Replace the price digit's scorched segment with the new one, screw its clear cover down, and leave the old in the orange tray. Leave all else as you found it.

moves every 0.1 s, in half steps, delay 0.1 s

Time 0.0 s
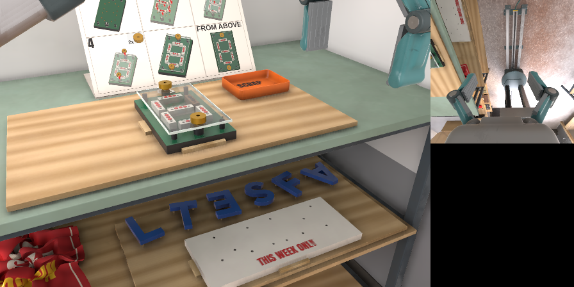C529 R529531329500600500541500409096e511484315

hold
B505500500
B517500500
B532500500
B546500500
B553500500
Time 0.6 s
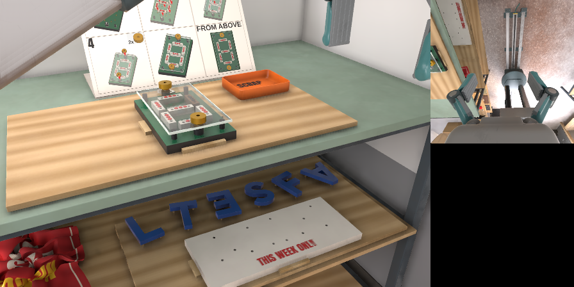C529 R537531333500600500541500409096e517484317

B553500501
B547500501
B537500500
B522500500
hold
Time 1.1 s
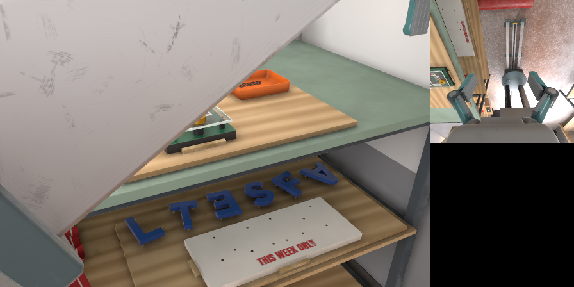C529 R559531343500600500541500409096e541484329

hold
hold
hold
hold
hold
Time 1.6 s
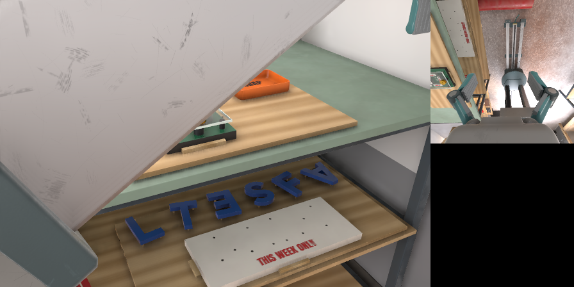C529 R560531344500600500541500409096e542484329

hold
R495504506500506500460
R484508515500514500460
R460520534500534500460
R436530556500556500460
R411542578500580500465
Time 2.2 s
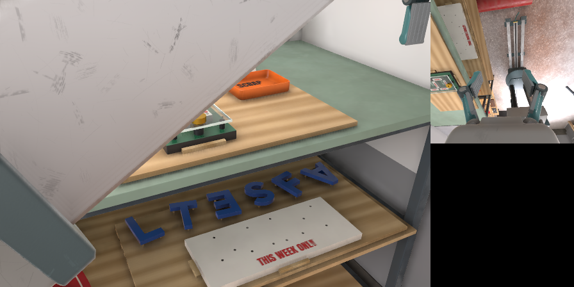C529 R556533347500600500530500405071e540485331

R395550592500594500500
R385556599500602500500
R384558602500606500500
R381558603502608501500
R381556603502608501500
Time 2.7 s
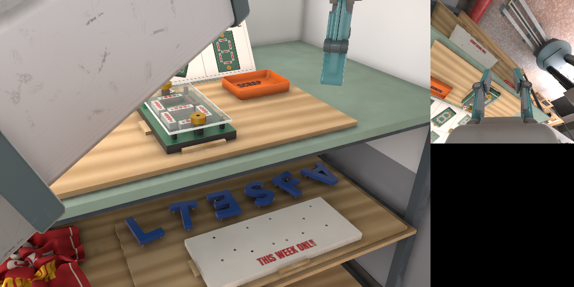C529 R534544367500600499460499408043e521495348

R381556603502608501500
R383556604502608501500
R383558604502608501500
R384556602500606500500
R392552593500596500500
